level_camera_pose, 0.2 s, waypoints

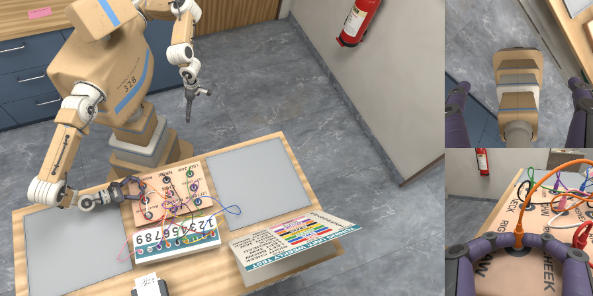R -294 1271 505, 86 26 43, 45 -1 -89, 5, tips 0 -11 130, 0 10 131. L -88 1122 817, 0 100 0, -26 0 -97, 126, tips 0 75 146, 0 -74 147. Base. Camera 1310, 3 88 48, 100 -3 0
R426818376586526543545499411005t500500500i500500500 L478780454500600500474500403126t500500500i500500500 B500500500

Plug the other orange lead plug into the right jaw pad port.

R426818376586526543545499411016t500493500i500507500 L478781454
